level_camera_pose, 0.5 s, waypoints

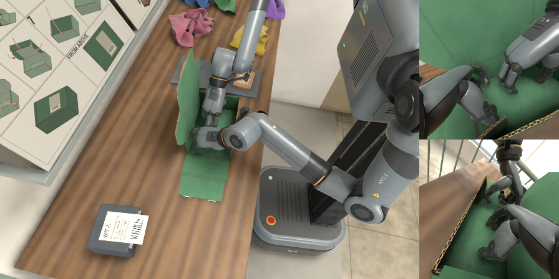R 36 790 622, -1 100 -1, -33 -1 -94, 54, tips 17 9 123, 26 79 124, 6 80 124, -13 40 65. L 15 783 530, 5 94 34, 99 0 -17, 33, tips 18 -13 110, 27 -80 112, 6 -44 75, -13 -40 67. Base. Camera 808, 2 83 56, 100 -2 0
R509697406499600499467499406054t500500500i500500500m500500500r500500500 L504696382505594534599500483033t500500500i500500500m500500500r500500500 B500500500

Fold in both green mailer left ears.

R509701406499600499466499406050t500504501 L499694359506594532598500480033t499501501m500500499r500500499
